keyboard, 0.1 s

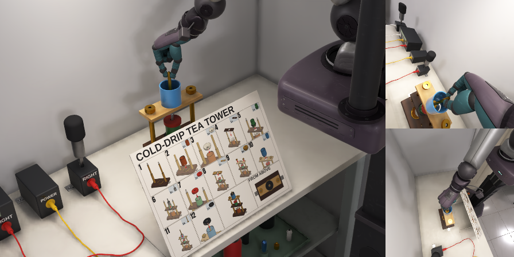R -102 827 1384, -2 100 0, -93 -2 36, 0, tips 16 36 125, 16 56 126, 6 44 64, -10 42 57, -21 41 52. Base. Camera 1170, -3 59 81, 100 5 0

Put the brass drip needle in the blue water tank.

> z2 thumb 0 -3 0 index 0 2 0
